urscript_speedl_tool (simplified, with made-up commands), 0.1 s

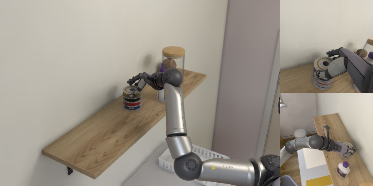R -37 590 1138, -69 72 6, -13 -21 97, 72, tips 18 6 105, 18 90 104, 3 91 105, -12 81 104. Camera 663, 0 47 88, 100 1 0

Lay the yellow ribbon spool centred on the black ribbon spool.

speedl(in_tool([0.000, 0.000, 0.000, 0.00, 0.00, 0.00]), a=5)
rq_move(74)
set_thumb([0.000, 0.000, 0.000])
set_index([0.000, 0.000, 0.000])
set_middle([0.000, 0.000, 0.000])
set_ring([0.000, 0.000, 0.000])
